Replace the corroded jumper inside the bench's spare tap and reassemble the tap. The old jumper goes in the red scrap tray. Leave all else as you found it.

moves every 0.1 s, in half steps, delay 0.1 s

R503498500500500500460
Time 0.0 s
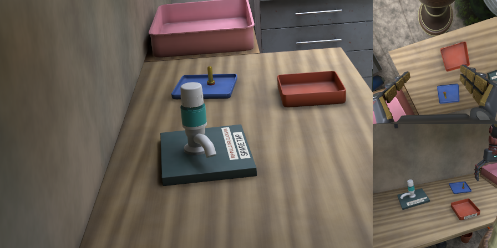C523 R573578638501600500472500404132e644435612

R497498492500500500460
R488500481500500500460
R474504460
R459510438498502501460
R449512421498502501460
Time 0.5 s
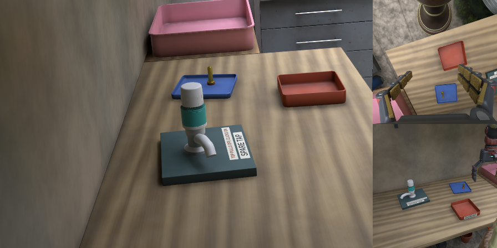C523 R570579632501600500472501404119e641436611

R441512411498502501460
R440510407498502501460
R439510408
R437508409500502503500
R437508409
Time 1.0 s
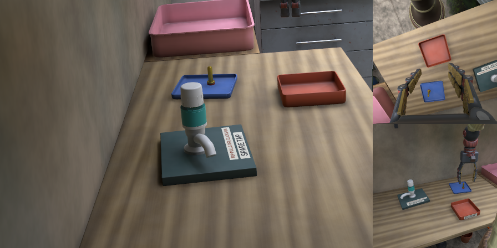C523 R554583609501600500470501405073e631440604

R437506409498502501500
R438504411
R436504411497502502500
R436502411
R434502412497502502500
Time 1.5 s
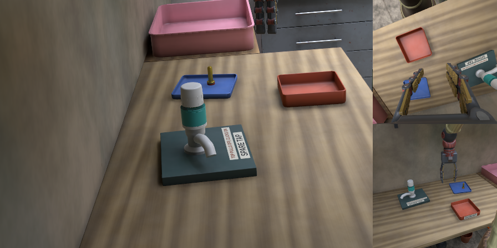C523 R539585589501600501469501405066e619447594

R434502412498502501500
R434500412498502501500
R434500412
R435498413498502501500
R435498413
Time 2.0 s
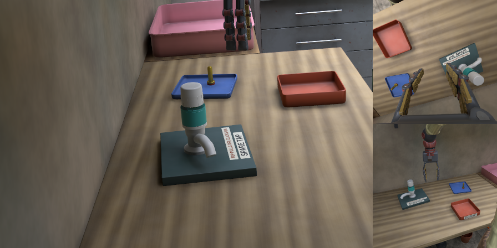C523 R519586563501600501467501406066e607457583

R434498415498502504500
R434498415498502504500
R436496418
R440496423498502501500
R451496437
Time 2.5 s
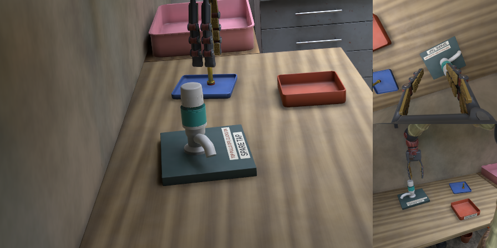C523 R502586541501600501466501406066e595472571

R466496456498502501500
R483494478
hold
R504494502
hold
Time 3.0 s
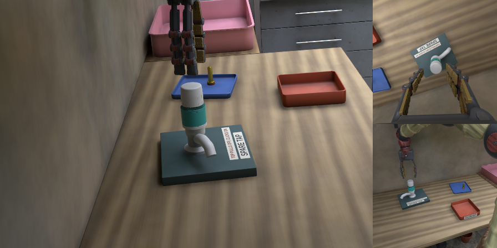C523 R495587533501600500464501407066e590482566

hold
hold
hold
R504492502
R505492504
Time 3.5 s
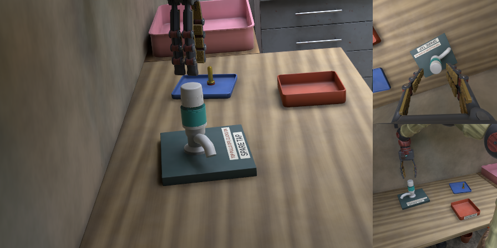C523 R495587533500600500464500407066e590482566

hold
hold
hold
R496512501
R490528500
R490552500
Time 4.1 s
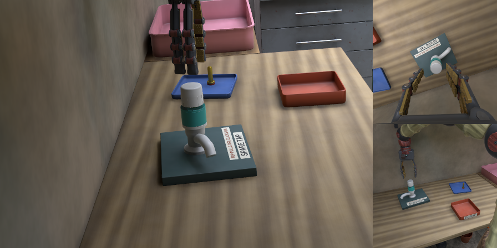C523 R495587533500600500464500407066e590482566

R494562499
R501560502
R504542502
R504518502
hold
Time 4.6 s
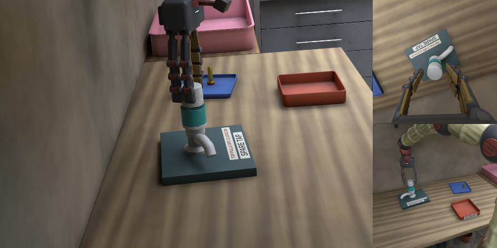C523 R493600532501600500464500407066e586491565

hold
R504496502500500500460
R504498502500500500460
R503498500500500500460
hold
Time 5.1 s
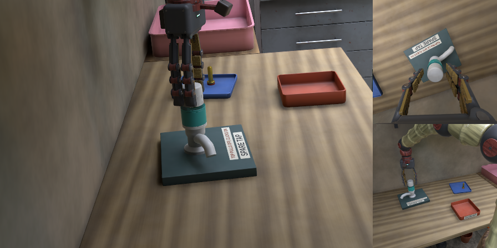C523 R493602533500600500464500407066e586492565

hold
R504494502498500501460
R504494502498500501460
R502494503500500500460
R504494502500500500490
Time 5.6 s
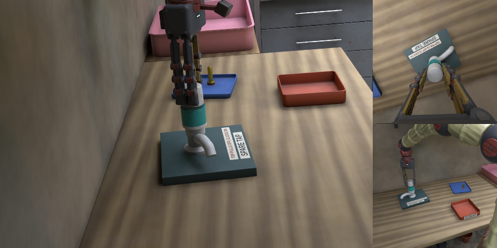C523 R493603532500600500464500407042e586491565

R504494502501500502490
R504494502501500502490
hold
hold
hold
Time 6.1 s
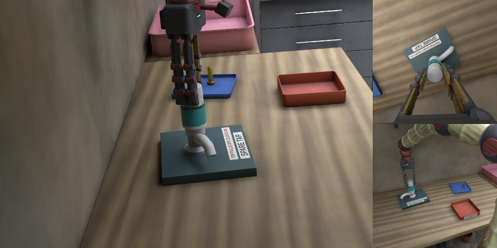C523 R493603532500600500464500407041e586491565

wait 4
R505492504
hold
hold
R505480504
R505468504
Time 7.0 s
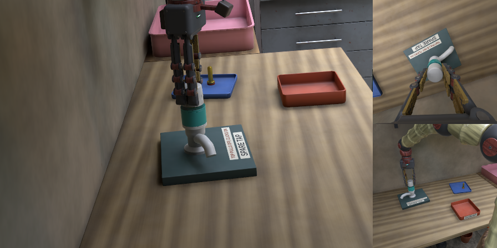C523 R493603532500600500464500407041e586491565

R505460504
R504468502
R503480500
R503490500
hold
